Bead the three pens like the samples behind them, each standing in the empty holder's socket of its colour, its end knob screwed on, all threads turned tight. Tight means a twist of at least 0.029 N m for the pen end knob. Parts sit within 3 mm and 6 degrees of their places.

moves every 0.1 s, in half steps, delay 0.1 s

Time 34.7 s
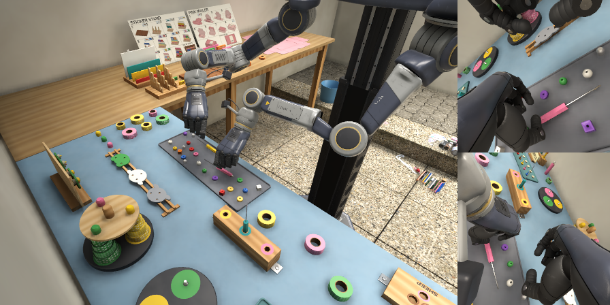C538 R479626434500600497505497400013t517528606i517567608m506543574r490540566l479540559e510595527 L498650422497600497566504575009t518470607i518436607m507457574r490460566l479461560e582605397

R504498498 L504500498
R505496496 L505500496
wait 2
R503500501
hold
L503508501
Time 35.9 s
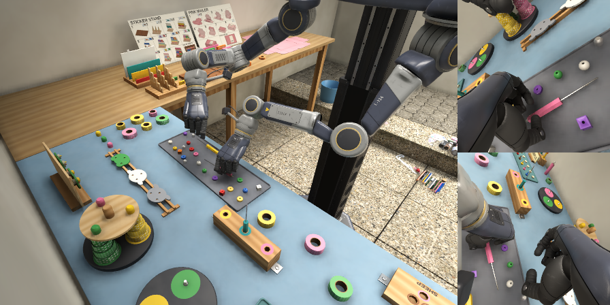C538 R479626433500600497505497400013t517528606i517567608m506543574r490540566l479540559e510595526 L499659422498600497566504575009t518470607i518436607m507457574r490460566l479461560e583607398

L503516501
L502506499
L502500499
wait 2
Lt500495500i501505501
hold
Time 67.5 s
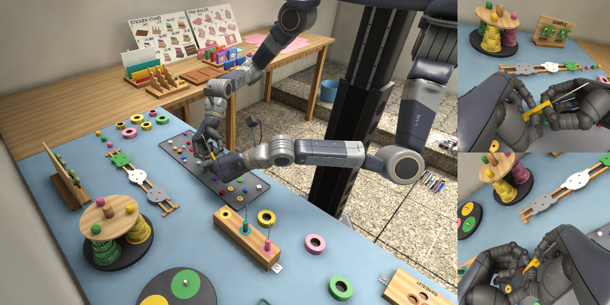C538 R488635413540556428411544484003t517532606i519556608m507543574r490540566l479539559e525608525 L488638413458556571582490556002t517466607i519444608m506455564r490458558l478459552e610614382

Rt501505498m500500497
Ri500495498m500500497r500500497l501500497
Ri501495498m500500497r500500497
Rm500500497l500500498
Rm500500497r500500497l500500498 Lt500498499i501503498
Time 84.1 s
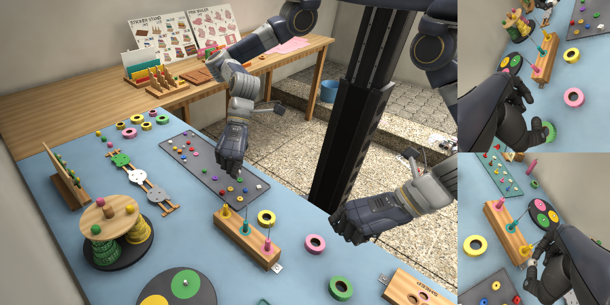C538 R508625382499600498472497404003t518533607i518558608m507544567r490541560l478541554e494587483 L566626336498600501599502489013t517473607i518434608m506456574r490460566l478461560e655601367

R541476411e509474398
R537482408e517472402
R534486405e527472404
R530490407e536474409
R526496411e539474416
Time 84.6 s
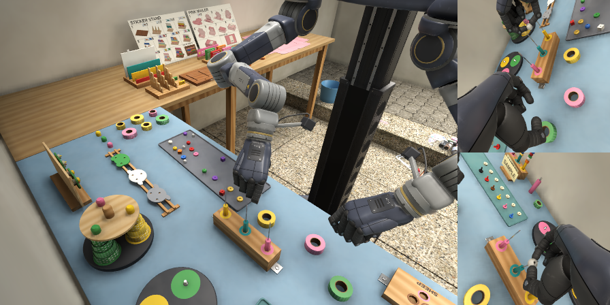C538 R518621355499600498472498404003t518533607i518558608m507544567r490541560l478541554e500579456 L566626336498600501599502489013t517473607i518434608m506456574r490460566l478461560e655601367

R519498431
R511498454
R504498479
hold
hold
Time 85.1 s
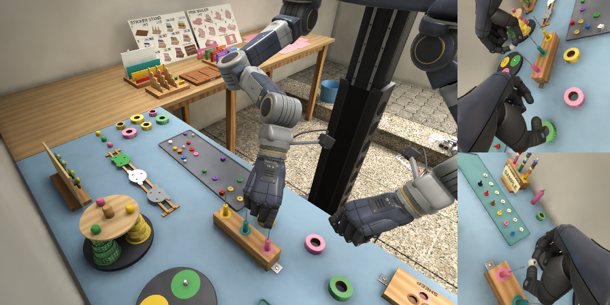C538 R521621343499600498472497404003t518533607i518558608m507544567r490541560l478541554e506576446 L566626336498600501599503489013t517473607i518434608m506456574r490460566l478461560e655601367

hold
hold
hold
R500500504
R498500505
hold
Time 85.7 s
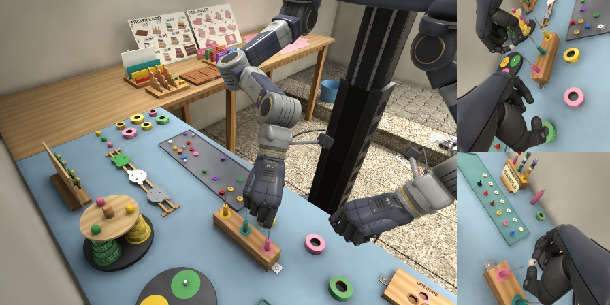C538 R521621344499600497472497404003t518533607i518558608m507544567r490541560l478541554e506576446 L566626336498600501599503489013t517473607i518434608m506456574r490460566l478461560e655601367

hold
hold
R505504502499502498500
R510508502
R507508501
R503508501
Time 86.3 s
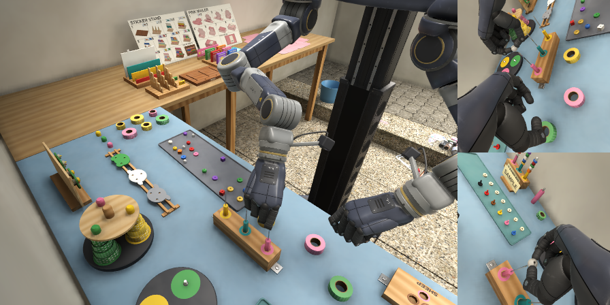C538 R522622344500600497471497404003t518533607i518558608m507544567r490541560l478541554e506577446 L566626336498600501599503489013t517473607i518434608m506456574r490460566l478461560e655601367

R500508504
R500506504
R500506504
R501508502
R503520501
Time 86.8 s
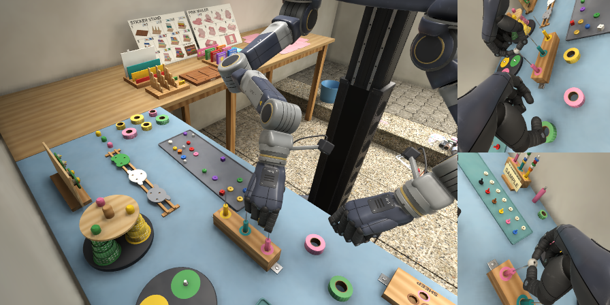C538 R522625344500600497471497404003t518533607i518558608m507544567r490541560l478541554e507578446 L566626336498600501599503489013t517473607i518434608m506456574r490460566l478461560e655601367

R503536501
R503554501
R503564503e514518498
R502550504e510512498
R499530503500500500500
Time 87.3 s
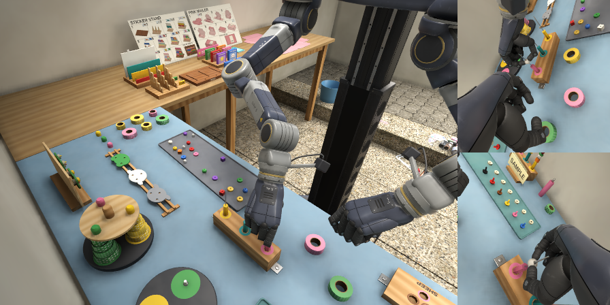C538 R522639343499600497471497404003t518533607i518558608m507544567r490541560l478541554e510583446 L566626336498600501599503489013t517473607i518434608m506456574r490460566l478461560e655601367

R499514503
hold
hold
hold
Rt499502499i500497499r500501499
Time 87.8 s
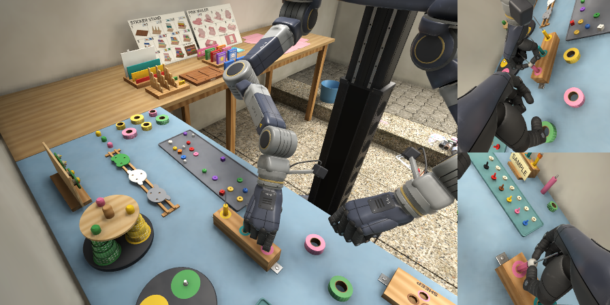C538 R522641343499600498471498404003t518533607i518558608m507544567r490541560l478541554e510584446 L566626336498600501599503489013t517473607i518434608m506456574r490460566l478461560e655601367

Rt500501500i500499500r500501500
Rt500499500i500501500r500499500
Rt500497500i500502500r500499500
Rt500496501i500503499
Rt500495501i500504500
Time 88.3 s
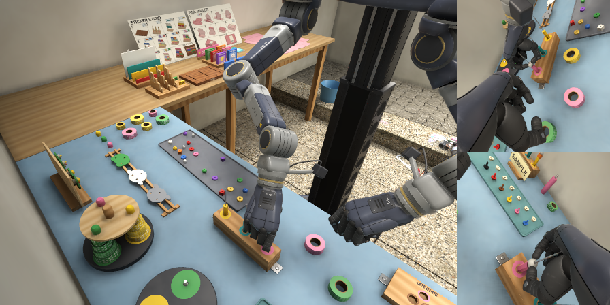C538 R522641343500600498471498404007t518530607i518561609m507544567r490541559l478541554e510584446 L566626336498600501599503489013t517473607i518434608m506456574r490460566l478461560e655601367

Rt500495500i499507499m500499503r500500502l500499502
Rt500497499m500499505r500499503l500499504
Rt500499499m500500506r500498503
Rr500500502l501499503
Rm499500503r500500502l500500502
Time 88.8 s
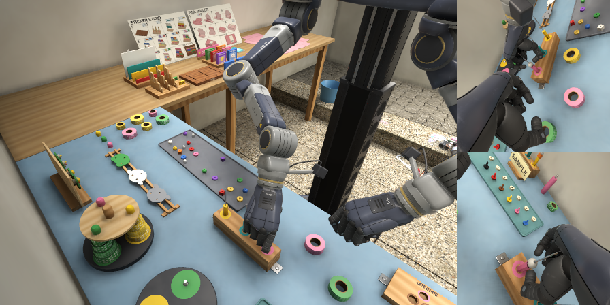C538 R522641343500600498471498404015t518526606i517567608m507544573r491539563l479539558e510584446 L566626336498600501599503489013t517473607i518434608m506456574r490460566l478461560e655601367

hold
R501494502r500500502l500500501
R501482502
R502466504
R500438504r499501501
R500414504
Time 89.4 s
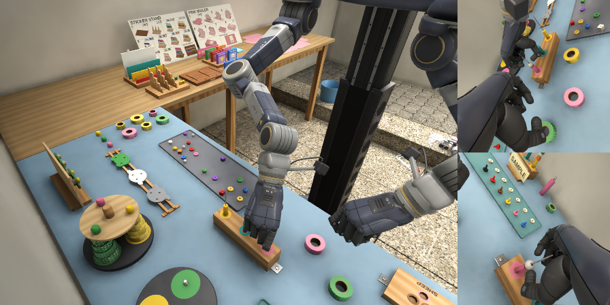C538 R522636343500600498471498404014t518526606i517568608m506543574r491540565l478539559e509581446 L566626336498600501599503489013t517473607i518434608m506456574r490460566l478461560e655601367

R500410504e482460494
R498424512
R488454540500498500500
R477482568500496500500
R466498590500496500500
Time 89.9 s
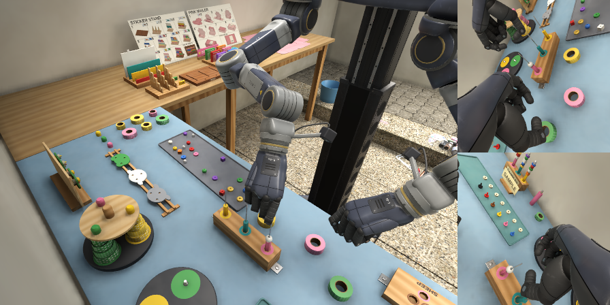C538 R520617349499600497472497404014t518526606i517568608m506543574r490540566l478539559e501577452 L566626336497600501599503489013t517473607i518434608m506456574r490460566l478461560e655601367

R463500602500496500500e458522591
R464500606502494499500e462518596
R466500605502494499500e474520598
R464504604502496499500e484522602
R464508604502496499500e492522605
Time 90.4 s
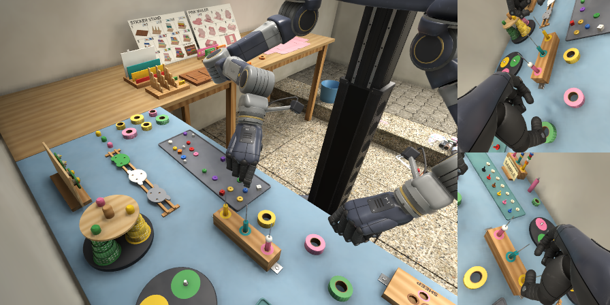C538 R510617376499600497476497403014t518526606i517568608m506543574r490540566l478539559e493584480 L566626336497600501599503489013t517473607i518434608m506456574r490460566l478461560e655601367

R466524601500494500500e504526607
R468542594500494500500
R473566576
R482586555
R490598532e536536539
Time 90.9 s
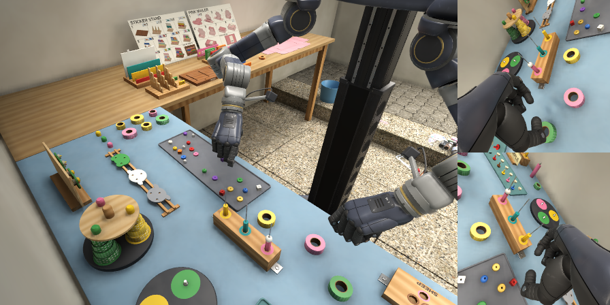C538 R502629401500600497480497402014t518526606i517568608m506543574r490540566l478539559e499594506 L566626336498600501599503489013t517473607i518434608m506456574r490460566l478461560e655601367

R495598515e530530520
R498580505
R501556502
R502528504
hold
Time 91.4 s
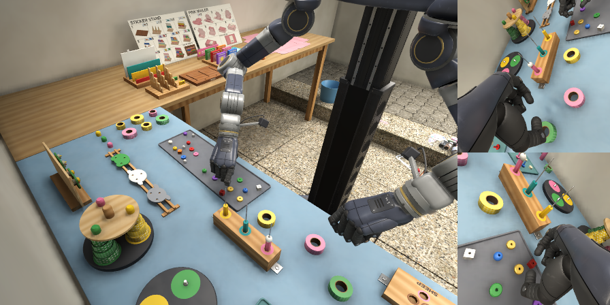C538 R501650404500600497480497402014t518526606i517568608m506543574r490540566l478539559e506600509 L566626336498600501599502489013t517473607i518434608m506456574r490460566l478461560e655601367

hold
hold
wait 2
R502498499
hold
hold
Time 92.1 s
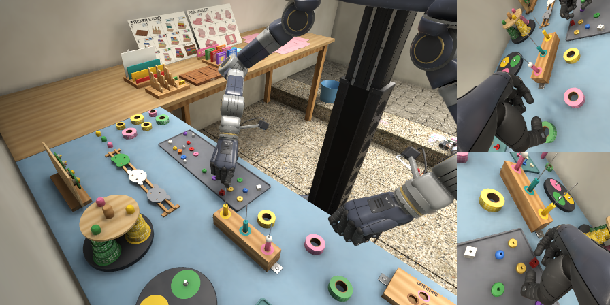C538 R501651403500600497480497402014t518526606i517568608m506543574r490540566l478539559e505600509 L566626336498600501599502489013t517473607i518434608m506456574r490460566l478461560e655601367

hold
R501520502
R501542502
R501546502
R501538502
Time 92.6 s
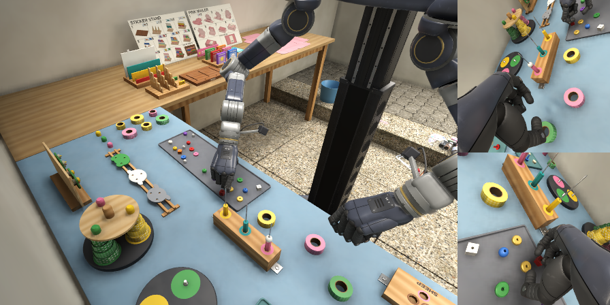C538 R501658403500600497480497402014t518526606i517568608m506543574r490540566l478539559e508603509 L566626336498600501599502489013t517473607i518434608m506456574r490460566l478461560e655601367

R499520503
hold
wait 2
Rt500505500i501495500
hold
Ri500495500
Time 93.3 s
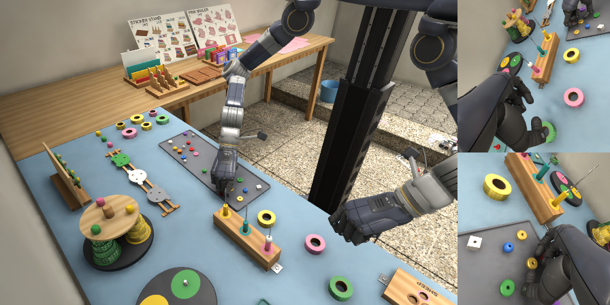C538 R501660403500600497479497402011t518528607i518565608m506543574r490540566l478539559e509603509 L566626336498600501599502489013t517473607i518434608m506456574r490460566l478461560e655601367

Rt500502500i500495500
Ri500495500
Rt500502500i501495500
Rt500500499i500499500
Rt500502498i500498498m500500499r500500499l501500499
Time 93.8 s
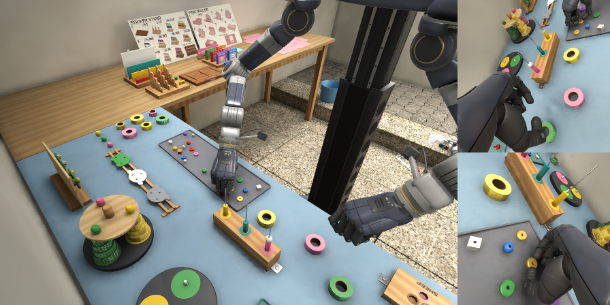C538 R501660403500600497479497402006t518531607i518560609m506543574r490540566l478539559e509603509 L566626336498600501599502489013t517473607i518434608m506456574r490460566l478461560e655601367

R501496502i500497498m501500497r500500497l501500497
R501488502t501503499i501496498
R502474499t500503499m500500497r500500497
R503460497m500500497r500500497l500500498e482484494
R510444483m500500497l500500498
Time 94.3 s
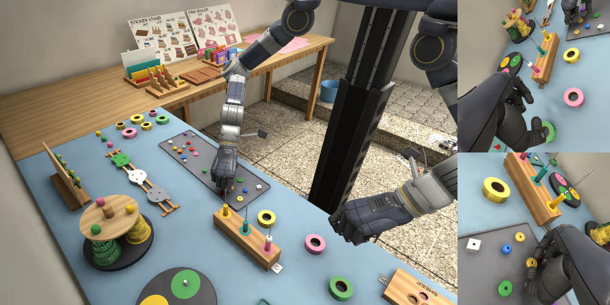C538 R501657403500600497480497402005t518531607i518560608m506543570r490540562l479539557e507602508 L566626336498600501599502489013t517473607i518434608m506456574r490460566l478461560e655601367

R517432463
R523426447m500501498r500501498l500501498
R525424442
R526426439e466464425
R526428437
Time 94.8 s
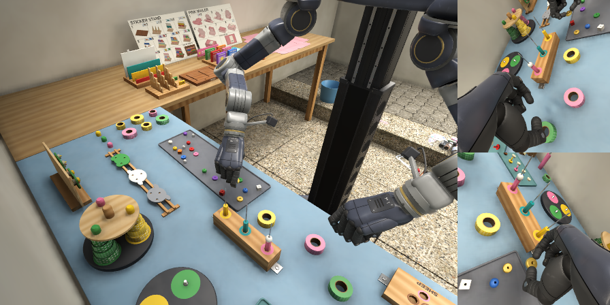C538 R506637390500600497480497402006t518531607i518560608m507544567r490541559l478540554e499595492 L566626336498600501599502489013t517473607i518434608m506456574r490460566l478461560e655601367

R519436431
R511446422
R504458416
R496470413
R492482423e507464428
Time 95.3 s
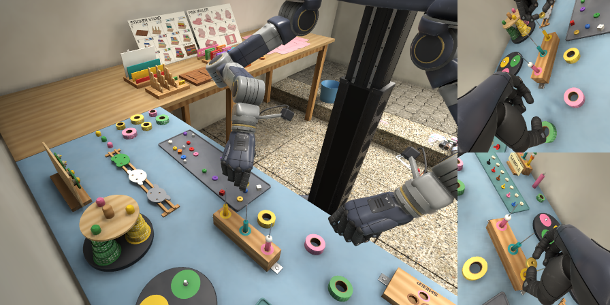C538 R509623368500600498480498402006t518531607i518560608m507544567r490541559l478540553e496584468 L566626336498600501599502489013t517473607i518434608m506456574r490460566l478461560e655601367

R492492445
R492496471
R494498492
hold
hold
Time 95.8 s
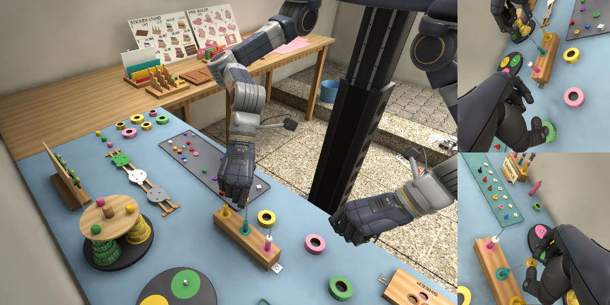C538 R508621357500600497480497402006t518531607i518560608m507544567r490541559l478540553e498581461 L566626336498600501599503489013t517473607i518434608m506456574r490460566l478461560e655601367

hold
hold
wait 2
R500500504
hold
hold
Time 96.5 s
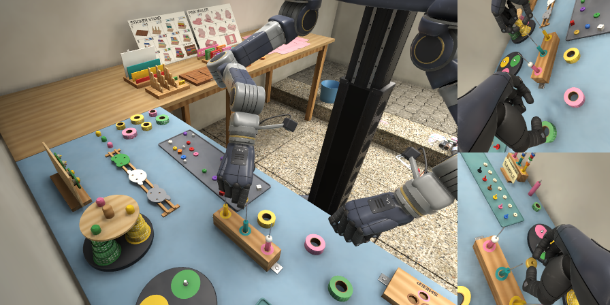C538 R507621357500600497479497402006t518531607i518560608m507544567r490541559l478540553e498581461 L566626336498600501599503489013t517473607i518434608m506456574r490460566l478461560e655601367

hold
R510500502
R518504501
R513508501
R503508503
R501508502
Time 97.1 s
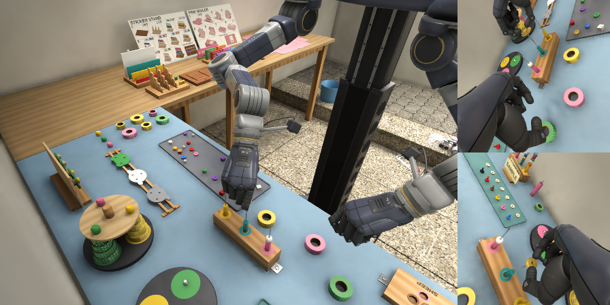C538 R510623357500600497480497402006t518531607i518560608m507544567r490541559l478540553e498582461 L566626336498600501599503489013t517473607i518434608m506456574r490460566l478461560e655601367

R499506503
R502506504
R502510504
R499522503
R499536503
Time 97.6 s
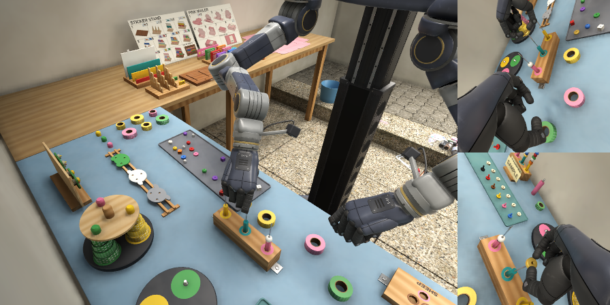C538 R510627357500600497479497402006t518531607i518560608m507544567r490541559l478540553e499584461 L566626336498600501599503489013t517473607i518434608m506456574r490460566l478461560e655601367

R499552503
R499564503e513520501
R499552503
R499530503
R502514504
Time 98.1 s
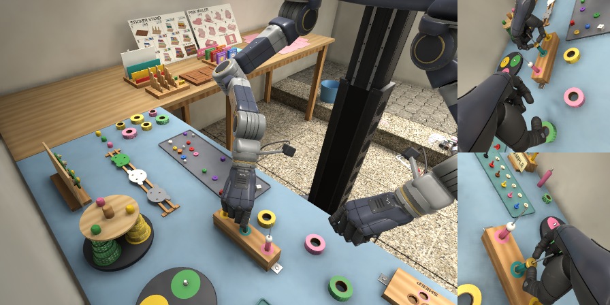C538 R509640357500600497480497402006t518531607i518560608m507544567r490541559l478540553e502589462 L566626336498600501599503489013t517473607i518434608m506456574r490460566l478461560e655601367

hold
hold
hold
hold
hold
R499496503
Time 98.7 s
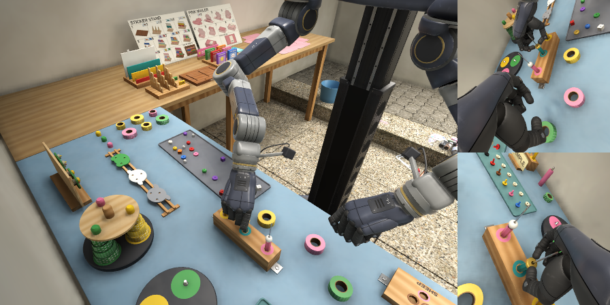C538 R510641357500600497480497402006t518531607i518560608m507544567r490541559l478540553e502589462 L566626336498600501599503489013t517473607i518434608m506456574r490460566l478461560e655601367

hold
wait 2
R501498502t500501499i500498499 Lt500498499i500502499r500500499
Rt500499500i500499500 Lt500496498i500504498m500500498r500500497l501499498
Rt500498500i500502500 Lt500498499i500502499m500501500r499500500l501500500
Rt500497501i500503500 Lt500497499i500502499m500500498r500499498l500499498
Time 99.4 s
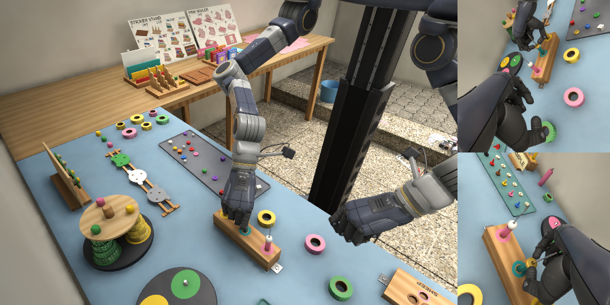C538 R509640357500600497480497402006t518531607i518560608m507544567r490541559l478540553e502589462 L566626336498600501599503489009t517470606i518436607m506456573r490460565l479461559e655601367

Rt500495501i500507500m500500501r500500501l500500501 Lt500502501i500499501m500500502r500500502l500500501
Rt499497500i499505500m500499504r500499504l501499502 Lt500499500i500501500m500500501r500499500l500500499
Rm500499505l501498503 Lt500501501i500499501m500500502r500500502l500500501
Rm500500505r500500504l501498503 Ll500500501
Rt500501499r500501503
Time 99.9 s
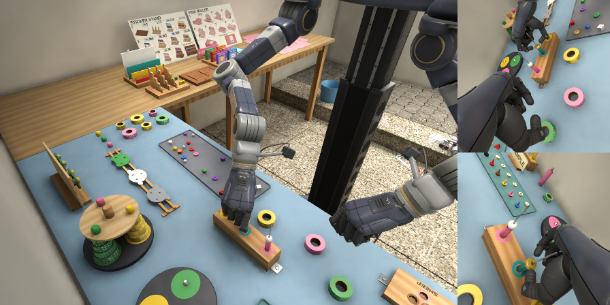C538 R509640357500600497479497402013t517527607i517567608m507543571r490540563l479539556e502589462 L566626336498600501599503489009t517470606i518436607m506457574r490459566l479461559e655601367

Rm500500502r500500502l500500502
R499490503r500500502 L491500510500502500500
R501478502 L477506523500506500500
R501454502m500500501l500501501 L458514539501510502500
R502430504 L441518555499512503500e470506491
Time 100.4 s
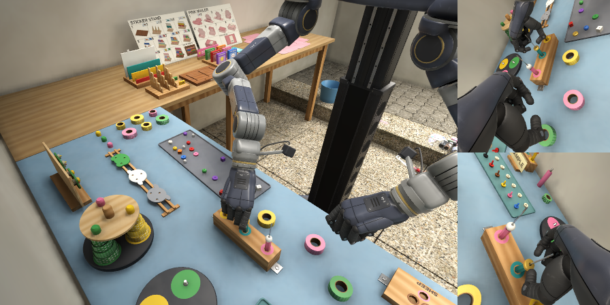C538 R509637357500600497479497402012t517527606i517567608m507543574r490540566l479538559e501587462 L562627339497600501599503485009t517470606i518435608m506457574r490460566l479461560e652602367

R500416504 L431520564498514501500
R500416504e481458491 L428522565498516501500
R496436517500498500500 L428524565501516502500
R488466540500496500500 L428524565501516502500
R478488566500494500500 L428522567501516502500
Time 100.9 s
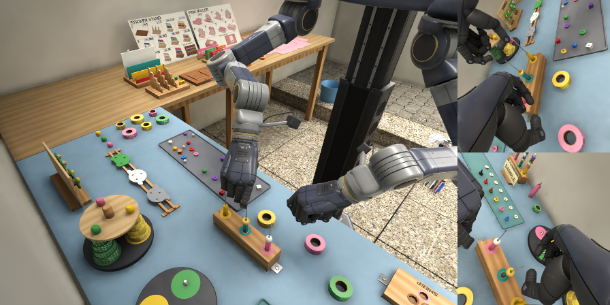C538 R509618359499600497480497402012t517528606i517567608m507543574r490540566l478539559e496580464 L543634356497600501596504471009t517470606i518435608m506457574r490460566l479461560e639603364

R472496588502490499500 L428522567499516503500e441496488
R468498598502488499500 L428522565499516503500e439494489
R468500598500488500500 L428522565501516502500e434494493
R469500597500490500500 L429522564502516504500e429494497
R469500597502490499500 L429522564500516504500e428492500
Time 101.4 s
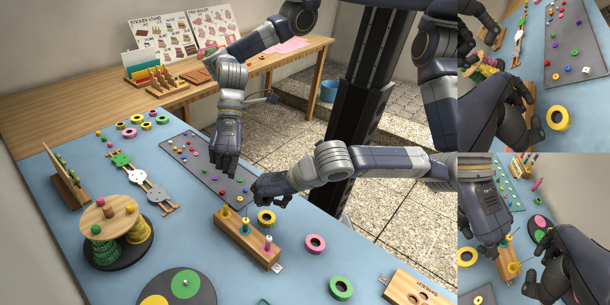C538 R500617383499600497490497401012t517528606i517567608m507543574r490540566l478539559e493586489 L522640374496600503590505456009t517470606i518435608m506457574r490460566l479461560e621602361

R469500597502488499500 L429522564499516503500e424488506
R469500597502488499500 L429522564501516502500e420486512
R469500597500488500500 L430522562501516502500e421486518
R469498596500490500500 L432522561501514502500e421486524
R471506590502490499500 L442518553502512504500e433486526
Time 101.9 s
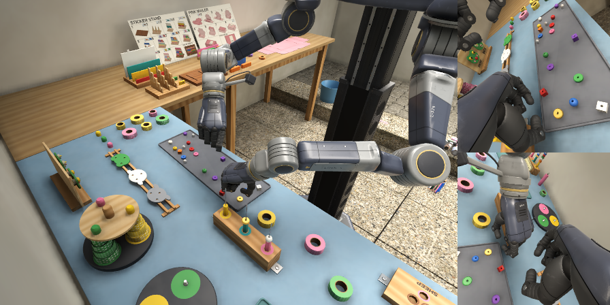C538 R491617410500600496500496400012t517528606i517567608m507543574r490540566l478539559e498590514 L502647392496600504582506443009t517470606i518435608m506457574r490460566l479461560e599598365

R475522580502490499500 L459512537502510504500
R483532557 L478506520
R492538527e519512520 L494502507
R499530509
R503514501
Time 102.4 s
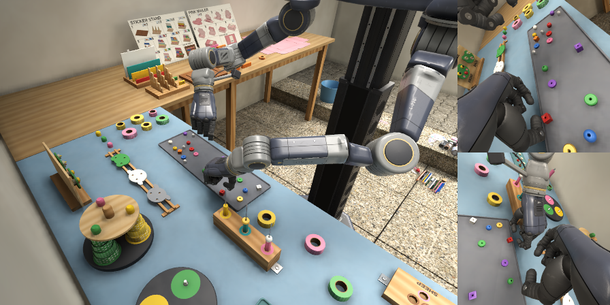C538 R486625426500600497506497400012t517528606i517567608m507543574r490540566l478539559e506593524 L493650399494600505578507438009t517470606i518435608m506457574r490460566l479461560e592596368

L503498501
hold
hold
hold
hold
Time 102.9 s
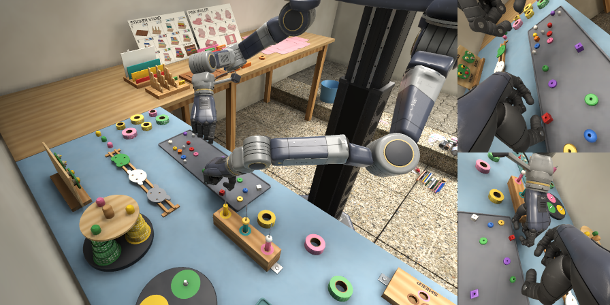C538 R486625426500600497505497400012t517528606i517567608m507543574r490540566l478539559e506593524 L493650399494600505578507438009t517470606i518435608m506456574r490460566l479461560e592596368

R506498498 L506500498500502500500
hold
L504498498
hold
L502498499
L502502499
L503520501500498500500
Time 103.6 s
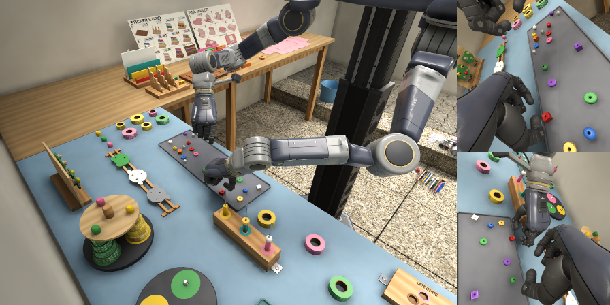C538 R486625426500600497505497400012t517528606i517567608m507543574r490540566l478539559e506594524 L494650399494600505578507438009t517470606i518435608m506457574r490460566l479461560e592596368

L503540501498496501500
L504544498
L504536498
L503518501
L503504501
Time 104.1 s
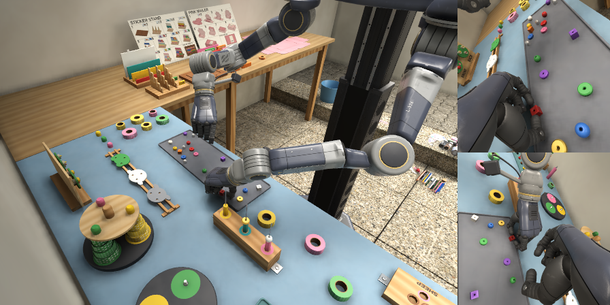C538 R486625426500600497505497400012t517528606i517567608m507543574r490540566l478539559e506594524 L494660399494600504579507439009t517470606i518435608m506457574r490460566l479461560e592599372

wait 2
Lt500496500i500504500
L502498499t500495500i500505500
Li500505500
Li500505500
Lt500502499i500501499
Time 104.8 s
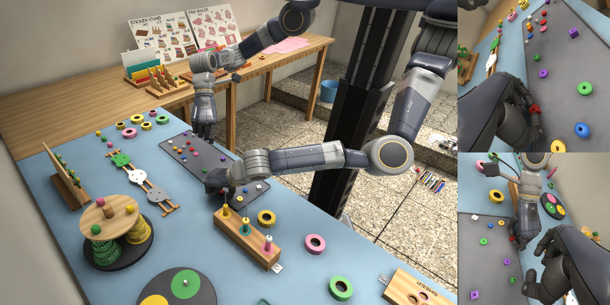C538 R486625426500600497505497400012t517528606i517567608m507543574r490540566l478539559e506594524 L494660399494600504579507439003t517466607i518439608m506457574r490460566l479461560e592599372

Lt501500498i501502498m500500498r500500497l500500498
Lm500500497
L503490501t500497499i500503499m500500497r500500497l501500497
L504480500t500498500i500502500m500500497r500500497
L507462495500502500500m500500497r500500497l501499498
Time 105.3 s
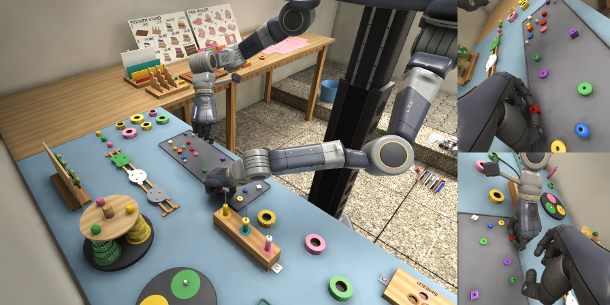C538 R486625426500600497505497400012t517528606i517567608m507543574r490540566l478539559e506594524 L494659399494600504579507439003t518467605i518441607m507456571r490460563l479461557e592599371

L512446488499504498500t500498499i500503499m500500497r500500497l500500498e503480477
L526430474499504498500t500497499m500500497r500499498l500500498e518476464
L540422461499506498500r500499498l500499498e531480461
L549420451499506498500e536482461
L549422447501506497500e535478464
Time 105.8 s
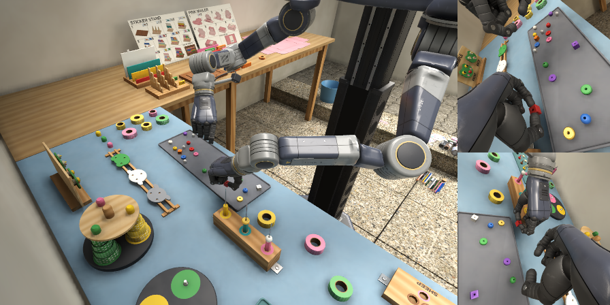C538 R486626426500600497505497400012t517528606i517567608m507543574r490540566l478539559e506594524 L500641392495600503576506436003t517466606i518441608m507456567r490459560l479460554e599594362

L549428440501506497500e531476465
L545436431499506498500e528474469
L543448421499506498500e525474472
L540456414499506498500e521474474
L536470409499506498500e515474479
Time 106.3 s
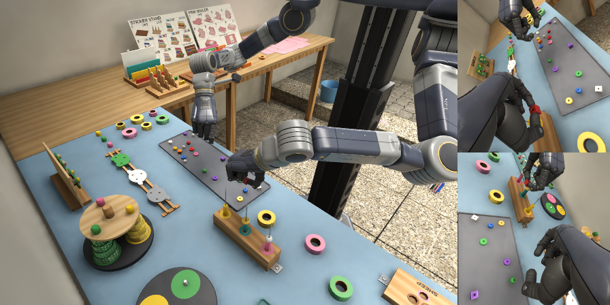C538 R486625426500600497505497400012t517528606i517567608m507543574r490540566l478539559e506594524 L512624372496600503573504432003t517466606i518441608m507456567r490459559l479459554e607588353

L531480404499506498500e507472482
L529490403499506498500e500472485
L524496407499504498500e495472487
L519498427497504499500
L514498451
